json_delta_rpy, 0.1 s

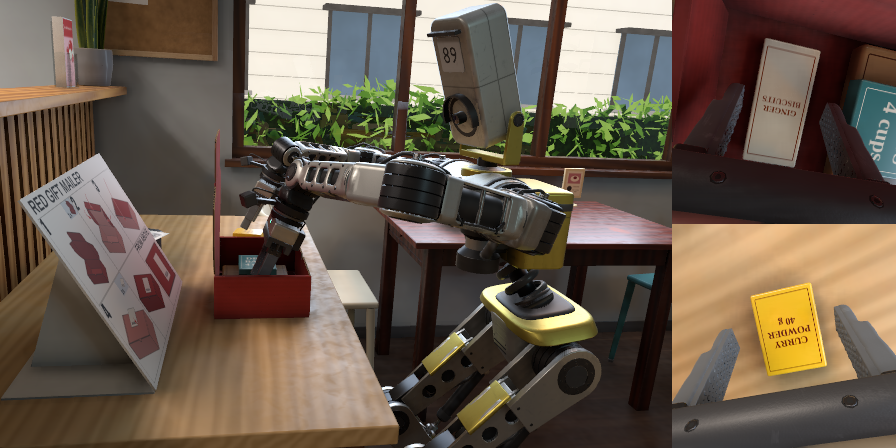R 515 -367 52, 43 -11 -90, -25 -97 0, 77. L 512 78 55, 40 -1 -92, -1 -100 0, 62. Base. Camera 565 1104 424, -18 -95 -25, -98 17 5

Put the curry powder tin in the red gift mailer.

{"right": {"position": {"x": -0.7, "y": 0.2, "z": -10.9}, "grip": 0.34}, "left": {"position": {"x": -1.3, "y": 1.8, "z": 16.4}, "rotation": {"roll": -0.3, "pitch": -0.6, "yaw": -2.5}, "grip": 0.52}}
